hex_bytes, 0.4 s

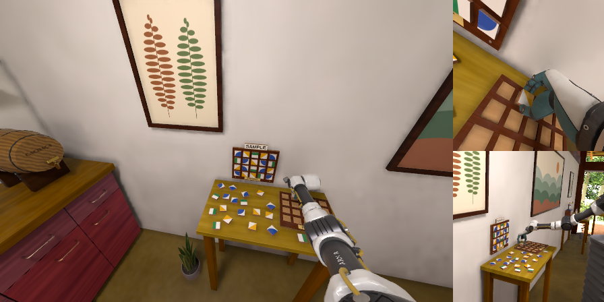R 404 685 635, 0 100 0, 26 0 96, 33, tips 15 23 124, 24 71 125, 6 71 125, -10 42 56, -22 42 51. Base. Camera 730, 0 52 86, 100 0 0

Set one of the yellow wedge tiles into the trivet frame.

80080B838800800800D02800800800800800800800800800800800800800800800800800800
